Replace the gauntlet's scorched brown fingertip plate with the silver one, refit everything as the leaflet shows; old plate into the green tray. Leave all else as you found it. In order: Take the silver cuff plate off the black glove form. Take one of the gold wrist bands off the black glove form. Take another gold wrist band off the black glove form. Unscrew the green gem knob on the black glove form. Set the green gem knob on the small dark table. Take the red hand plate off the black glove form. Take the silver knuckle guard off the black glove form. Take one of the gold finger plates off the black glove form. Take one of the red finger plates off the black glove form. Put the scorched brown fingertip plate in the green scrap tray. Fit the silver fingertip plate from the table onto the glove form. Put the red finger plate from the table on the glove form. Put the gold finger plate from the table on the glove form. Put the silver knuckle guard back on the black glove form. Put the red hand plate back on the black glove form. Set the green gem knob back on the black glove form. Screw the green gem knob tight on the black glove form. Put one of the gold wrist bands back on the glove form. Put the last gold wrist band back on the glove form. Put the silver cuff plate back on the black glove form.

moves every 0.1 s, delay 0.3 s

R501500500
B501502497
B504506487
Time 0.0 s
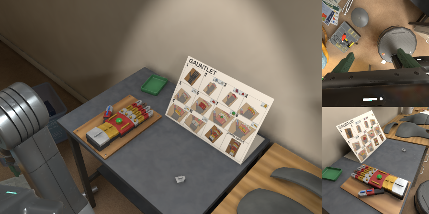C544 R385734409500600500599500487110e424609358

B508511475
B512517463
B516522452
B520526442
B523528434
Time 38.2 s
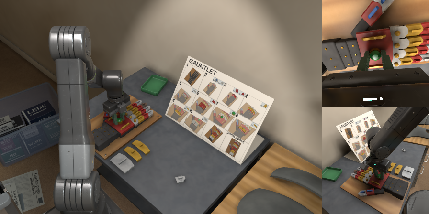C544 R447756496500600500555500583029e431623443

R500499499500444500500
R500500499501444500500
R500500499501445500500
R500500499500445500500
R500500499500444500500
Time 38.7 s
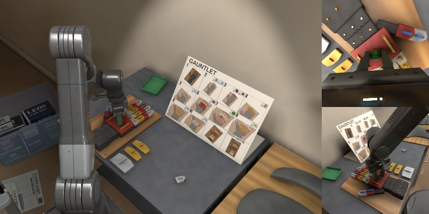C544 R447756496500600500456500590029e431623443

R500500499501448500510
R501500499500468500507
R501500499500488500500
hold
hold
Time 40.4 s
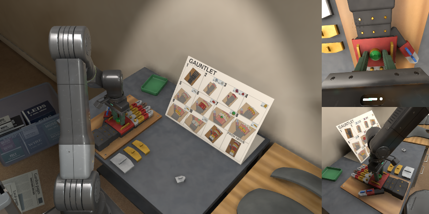C544 R447756496500600500442500581036e431623443

R500500499500555500500
R500499499500556500500
R500499499500556500500
R500499499500555500500
R500499499500555500500
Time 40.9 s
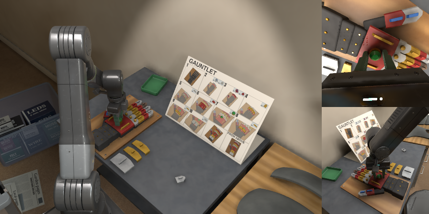C544 R447756496500600500541500591036e431623443

R500499499500556500500
R500499498500556500500
R500499498500555500500
R501499499500555500500
R501499499500555500500
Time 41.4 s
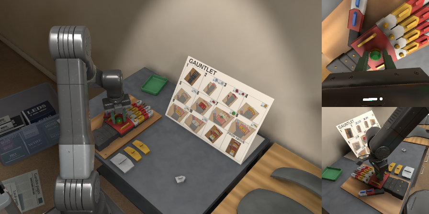C544 R447756496500600500600500510036e431623443

R500499499500556501500
R500499499500556501500
R500499499500555500500
R500500499500555500500
R500500499500556500500
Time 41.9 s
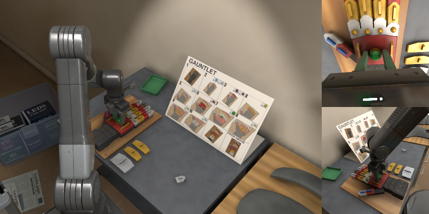C544 R447756496499600500559500419036e431623442

R501499499500556500500
R500499499500555500500
R500499498500555500500
R500499499500555500500
R500499499500556500500
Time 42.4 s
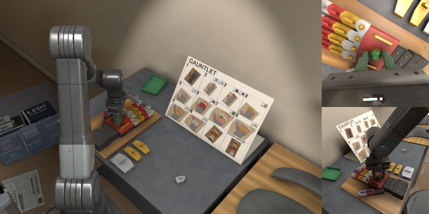C544 R447756496499600500460500408036e431623443

R500499499500552500500
R500499499500532500500
R500499499500511500500
hold
R501500499500500500464
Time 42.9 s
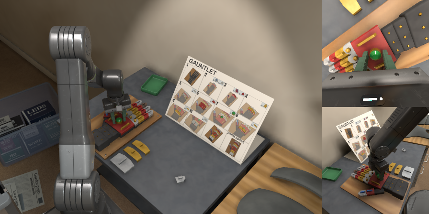C544 R447756496499600500403499474036e431623442

hold
hold
R500499498
hold
hold
